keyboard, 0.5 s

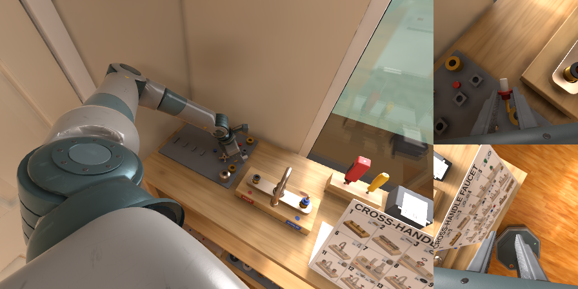R 487 408 -5, 0 100 0, -21 0 -98, 40. L 110 749 580, 40 91 11, 25 0 -97, 28. Base. Head 47 48. Camera 815, 0 75 67, 100 0 0

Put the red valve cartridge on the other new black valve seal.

L> d3 r20 w2 k3 q15 j1 x9
